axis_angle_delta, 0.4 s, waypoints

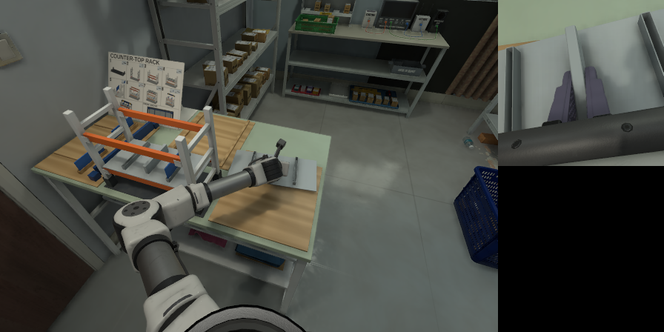R 889 -124 837, 74 -19 -64, -25 -97 -1, 12. Base. Head -2 45. Camera 252 -3 1468, 71 -3 -70, -4 -100 0

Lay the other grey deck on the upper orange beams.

position: 2.3 0.1 15.6; rotation: 0.08 0.12 -0.99 1.2; gripper: 0.0
head: 0.0 0.1
